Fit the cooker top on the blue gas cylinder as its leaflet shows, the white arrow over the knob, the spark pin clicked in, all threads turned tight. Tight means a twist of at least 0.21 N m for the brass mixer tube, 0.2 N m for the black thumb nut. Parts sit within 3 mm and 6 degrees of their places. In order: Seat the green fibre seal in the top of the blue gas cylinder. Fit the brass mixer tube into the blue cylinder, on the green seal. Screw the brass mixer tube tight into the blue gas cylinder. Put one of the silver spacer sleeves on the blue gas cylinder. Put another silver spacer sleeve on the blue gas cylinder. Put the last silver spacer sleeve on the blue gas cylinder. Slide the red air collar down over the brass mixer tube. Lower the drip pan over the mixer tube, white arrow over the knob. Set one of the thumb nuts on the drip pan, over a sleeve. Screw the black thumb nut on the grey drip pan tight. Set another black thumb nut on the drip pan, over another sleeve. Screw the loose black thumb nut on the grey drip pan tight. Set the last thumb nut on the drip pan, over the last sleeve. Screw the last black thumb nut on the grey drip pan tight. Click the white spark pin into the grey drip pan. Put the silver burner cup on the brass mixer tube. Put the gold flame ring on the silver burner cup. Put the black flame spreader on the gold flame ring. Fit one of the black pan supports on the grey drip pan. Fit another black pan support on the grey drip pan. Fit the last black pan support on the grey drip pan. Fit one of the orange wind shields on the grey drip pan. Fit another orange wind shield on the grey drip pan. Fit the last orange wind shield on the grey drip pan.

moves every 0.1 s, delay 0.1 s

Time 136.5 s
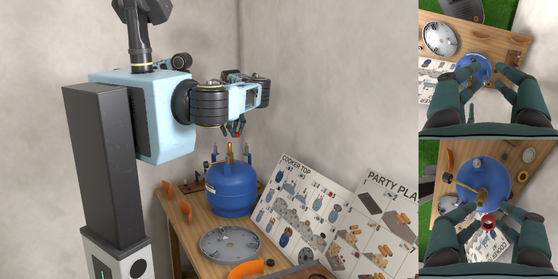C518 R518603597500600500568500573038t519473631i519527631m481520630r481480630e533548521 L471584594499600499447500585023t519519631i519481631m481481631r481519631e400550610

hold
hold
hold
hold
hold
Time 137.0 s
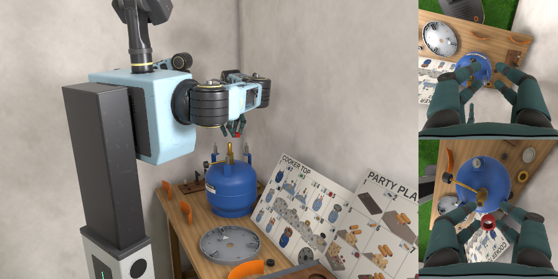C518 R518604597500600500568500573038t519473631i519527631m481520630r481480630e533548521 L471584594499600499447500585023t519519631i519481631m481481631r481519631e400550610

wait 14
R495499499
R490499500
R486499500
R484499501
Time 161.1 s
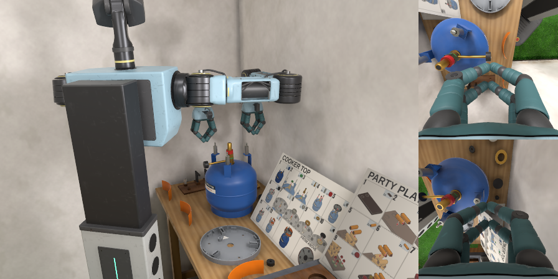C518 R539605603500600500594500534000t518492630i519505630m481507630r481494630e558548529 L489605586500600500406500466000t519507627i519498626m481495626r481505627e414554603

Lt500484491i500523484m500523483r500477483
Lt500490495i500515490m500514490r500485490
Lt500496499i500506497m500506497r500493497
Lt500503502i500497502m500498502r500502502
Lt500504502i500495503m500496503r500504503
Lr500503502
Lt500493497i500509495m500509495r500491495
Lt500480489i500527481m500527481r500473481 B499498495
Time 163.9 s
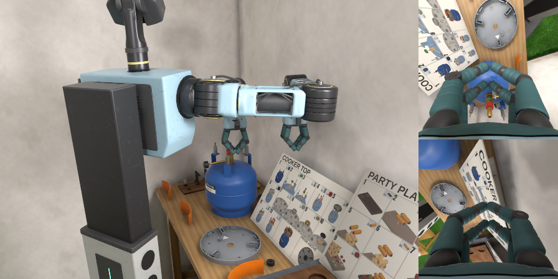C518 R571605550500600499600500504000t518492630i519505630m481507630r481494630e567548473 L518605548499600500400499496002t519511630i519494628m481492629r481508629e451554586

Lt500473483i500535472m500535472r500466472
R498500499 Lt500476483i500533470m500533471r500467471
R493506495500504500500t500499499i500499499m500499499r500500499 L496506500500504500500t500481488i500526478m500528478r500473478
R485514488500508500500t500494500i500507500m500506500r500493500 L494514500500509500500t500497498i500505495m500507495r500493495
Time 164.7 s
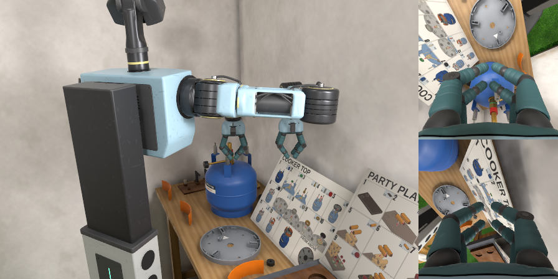C518 R563613542500600500599500487016t518483631i519515631m481517631r481483631e566549466 L515613548499600500401499513018t519519631i519485629m481483630r481517630e449559588

R451552457501531500500m500501500r500499500 L483554500500531499500t500499500i500498501m500498500r500502500
R449554456500532500500t500501500m500499500r500501500 L483555500500532499500m500501500r500498500
R449554456500532501500 L483555500500532500500t500497500i500502500m500502500e491518501
R449554456500533501500 L483555500500532500500i500502500m500503500r500497500e493517499
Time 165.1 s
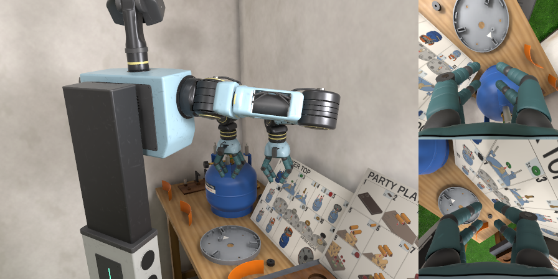C518 R551629530501600500591499458019t518482631i519517631m481518631r481482631e563550459 L511629548500600500409500542025t519520631i519479631m481479631r481522631e447564588

R449554456501533501500i500499500r500501500 L483555500499532500500t500498500i500502500m500503500e493517498
R449553456501533500500t500501500m500499500r500501500 L483555500499532500500i500502500r500498500
R450552457500532500500r500501500 L483554501500532500500t500499500i500502500m500502500r500498500
R452550459500530500500r500501500 L483552500500531499500t500499500
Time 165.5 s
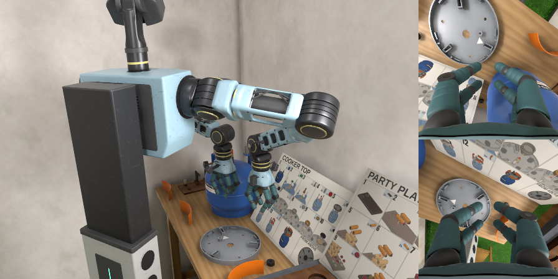C518 R533649513501600500566500425017t518484631i519516631m481517631r481483631e562554456 L505650548499600500434500575020t519518631i519482631m481482631r481519631e444572587

R458546463500527501500 L486546501500527499500
R464540469501523500500 L488539500500523499500m500501500
R474532477501518500500 L492530500500518500500i500501500r500499500
R482525485500513500500 L494522500500513500500t500499500m500501500
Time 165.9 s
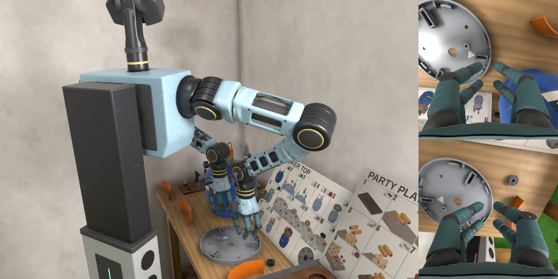C518 R521663502500600500543500410016t518484631i519516631m481516631r481484631e561561458 L501664548500600500458500591018t519517631i519483631m481483631r481517631e443576585

R490515493500508500500 L497513500500508500500
R496508497
hold
hold
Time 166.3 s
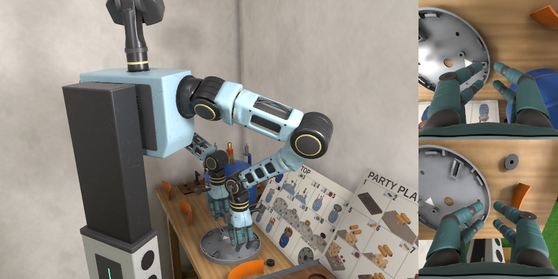C518 R517670498500600500532500405016t518484631i519516631m481516631r481484631e560566459 L500670548500600500469500595017t519516631i519484631m481484631r481517631e442579583

hold
hold
R499499500
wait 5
R499504499e502501505 L499504500
R499509499 L499509500500499499500
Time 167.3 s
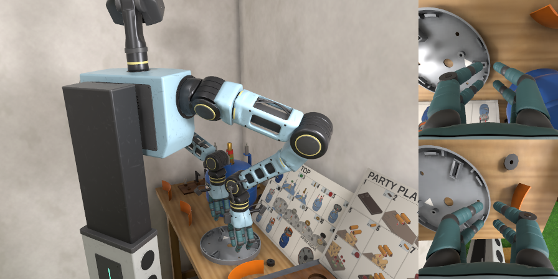C518 R517670498500600500532500405016t518484631i519516631m481516631r481484631e560566459 L500670548500600500469500595017t519516631i519484631m481484631r481517631e442579583

R500514500500499500500 L499515500500498499500
R500518500 L499518500
R500521500 L499521500500498500500
R500523499500499500500 L498523500e502509487
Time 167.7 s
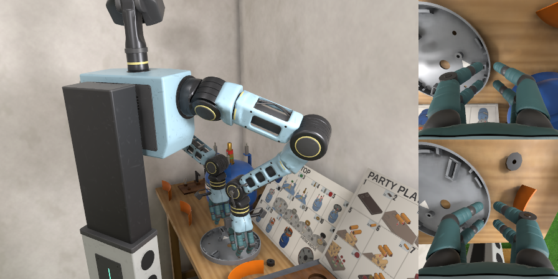C518 R517675498500600500533500406016t518484631i519516631m481516631r481484631e560568462 L500675548500600500467500595017t519516631i519484631m481484631r481517631e442581582

R500521499 L498521500
R499518500 L499517500
R499513500 L499513500
R499509500 L499509500
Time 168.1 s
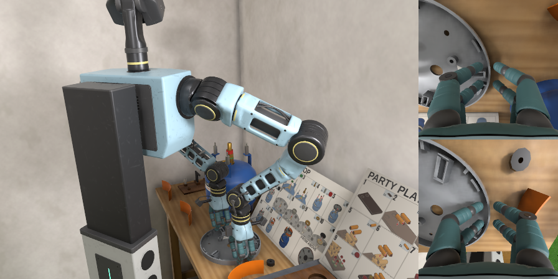C518 R517682498500600500534500406016t518484631i519516631m481516631r481484631e559573465 L500682548500600500467500594017t519516631i519484631m481484631r481517631e443585577

R499505500 Le497506495
hold
hold
L499500500
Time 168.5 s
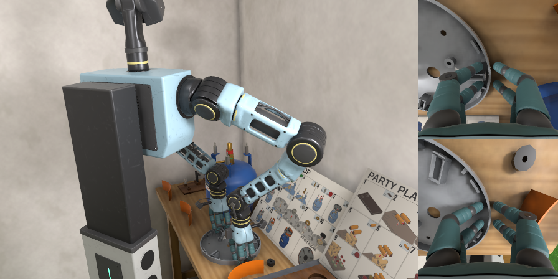C518 R517684498500600500534500406016t518484631i519516631m481516631r481484631e559573466 L500683548500600500467500594017t519516631i519484631m481484631r481517631e442586576

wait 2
Rt500504500i500495500m500495500r500505500 Lt500495500i500504500m500504500r500496500
hold
Rt500504500i500495500r500505500 Lt500495500i500504500m500504500
Rt500504500i500495500m500495500r500505500 Lt500495500i500504500m500504500r500496500
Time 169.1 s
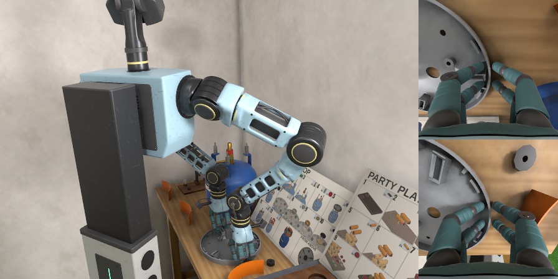C518 R517683498500600500533500406009t518487631i519513631m481513631r481487631e559573466 L500683548500600500467500594010t519512631i519486631m481486631r481514631e442586576

Rt500504500i500495500m500495500r500505500 Lt500495500i500504500m500504500r500496500
Rt500504500i500495500m500495500r500505500 Lt500495500i500504500m500505500r500496500
Rt500504500i500500499m500500499r500505500 Lt500500499i500504500m500505500r500496500
Rt500504500i500501499m500501500r500501500 Lt500501499i500504500m500505500r500496500
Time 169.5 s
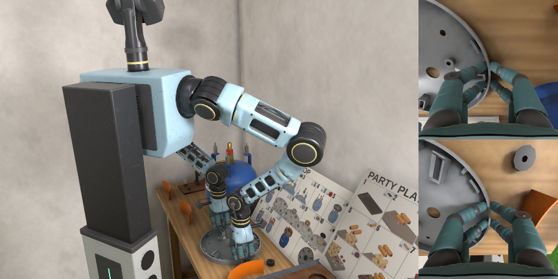C518 R517683498500600500533500406001t518492631i519509632m481509631r481492631e559573466 L500683548500600500467500594002t519508632i519491631m481491631r481510631e442586576

R499500500t500506497i500487494m500487494r500511494 Li500502500m500501500r500496500
Rt500513493i500474487m500475487r500522487 Lt500490496i500509495m500510495r500490495
Rt500518489i500467480m500468480r500529481 Lt500483492i500520489m500520488r500479488
Ri500469481r500528481 Lt500478488i500529480m500529480r500471480
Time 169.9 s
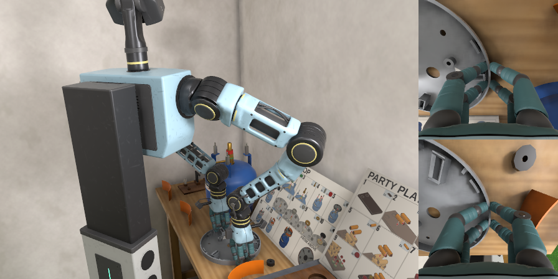C518 R518684498500600500533500406000t518494630i519508631m481508631r481494631e559574466 L500683548500600500467500594000t519508630i519493631m481493631r481508631e442586576

Ri500470481m500471481 Lt500480489i500528482r500472482
Ri500471481 Lm500528481r500473482
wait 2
R499497500 L499497499
R499495500 L499495499
R499492500 L499492499
R498490500 L499489500
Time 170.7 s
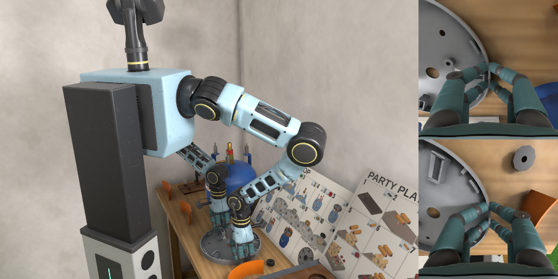C518 R518683498500600500533500406000t518494630i519507631m481507630r481494630e559573465 L500683548500600500467500594000t519507630i519493630m481494630r481507630e442586576

R498487500 L499487500
R498485500 L499485500
R499485500 L499485499
R499486500 L499485499
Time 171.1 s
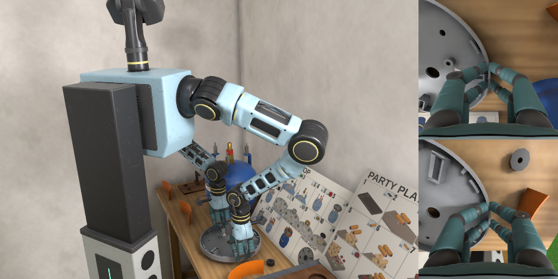C518 R517679498500600500533500406000t518494630i519507631m481507630r481494630e560570463 L500679548500600500467500594000t519507630i519493630m481494630r481507630e442584579

R499490500
L499494500
hold
R499498500
